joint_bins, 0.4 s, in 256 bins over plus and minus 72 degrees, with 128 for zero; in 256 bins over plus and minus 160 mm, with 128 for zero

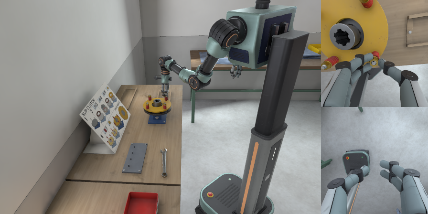R joints -8 28 121 29 -109 105, 362 -322 1040, 0 0 -100, 0 -100 0, 22, tips 0 -20 145, 12 19 146, -12 19 147. L joints 24 -5 77 -8 -104 127, 535 211 1001, -4 5 -100, 59 -80 -7, 10, tips 0 15 145, 12 -11 147, -12 -13 147. Torso joints 931. Base. Camera -561 1053 1699, 70 -51 -50, -60 -80 -4

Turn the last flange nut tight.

128 128 128 128 128 128 44 128 128 128 128 128 128 128 128 128 125 127 132 126 129 77 0 128 128 128 128 128 128 128 128 128 128 128 128 128
